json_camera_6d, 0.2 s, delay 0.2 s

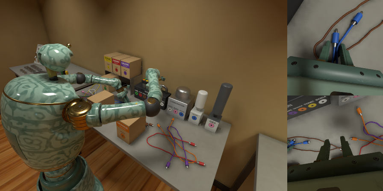R 85 22 1033, 13 74 66, 75 36 -56, 29. L -142 65 1276, 47 83 30, -32 47 -82, 26. Base. Camera 732, 4 -86 -51
{"right": {"position": [0.085, 0.022, 1.033], "rotation": [0.646, -0.567, 0.511, 0.751, 0.356, -0.555], "gripper": 0.029}, "left": {"position": [-0.142, 0.065, 1.276], "rotation": [0.824, -0.290, -0.486, -0.320, 0.470, -0.823], "gripper": 0.026}, "base": [0.000, 0.000, 0.000]}

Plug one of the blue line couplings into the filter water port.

{"right": {"position": [0.085, 0.022, 1.032], "rotation": [0.646, -0.566, 0.511, 0.751, 0.356, -0.555], "gripper": 0.029}, "left": {"position": [-0.143, 0.065, 1.277], "rotation": [0.824, -0.289, -0.487, -0.320, 0.472, -0.821], "gripper": 0.031}, "base": [0.000, 0.000, 0.000]}
